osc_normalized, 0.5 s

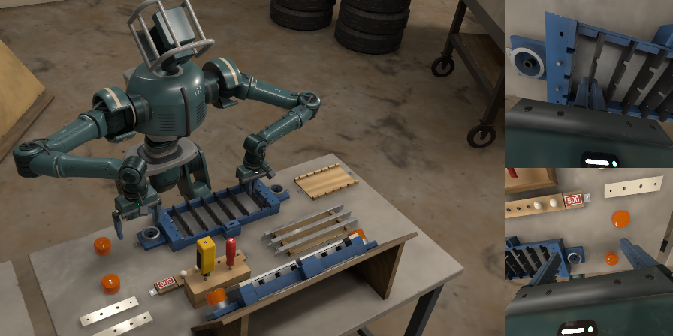R 401 -316 202, 0 1 -100, 0 -100 -1, 110. L 331 155 65, 0 0 -100, -10 -99 0, 4. Base. Camera 1432 -777 1296, -60 51 -61, 60 80 7

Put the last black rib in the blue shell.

[0.000, 0.000, 0.000, 0.000, 0.000, 0.000, -1.00, 0.001, -0.002, -0.080, 0.000, 0.000, 0.000, 1.00, 0.000, 0.000, 0.000]
